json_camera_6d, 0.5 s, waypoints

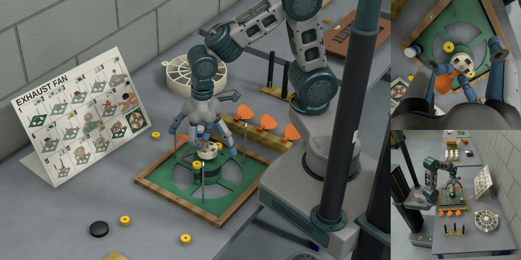R 18 30 1722, 0 78 62, -49 54 -68, 17, tips 0 -18 157, 98 0 156, 0 18 157, -99 0 156. Base. Camera 2024, 0 -78 -63
{"arm": {"position": [0.018, 0.030, 1.722], "rotation": [0.869, 0.306, -0.389, -0.495, 0.542, -0.679], "gripper": 0.017, "thumb": [0.000, -0.018, 0.157], "index": [0.098, 0.000, 0.156], "middle": [0.000, 0.018, 0.157], "ring": [-0.099, 0.000, 0.156]}, "base": [0.000, 0.000, 0.000]}

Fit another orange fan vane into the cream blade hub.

{"arm": {"position": [0.018, 0.007, 1.703], "rotation": [0.873, 0.302, -0.383, -0.488, 0.544, -0.683], "gripper": 0.022, "thumb": [0.000, -0.020, 0.157], "index": [0.122, 0.000, 0.140], "middle": [0.000, 0.020, 0.157], "ring": [-0.121, 0.000, 0.140]}, "base": [0.000, 0.000, 0.000]}
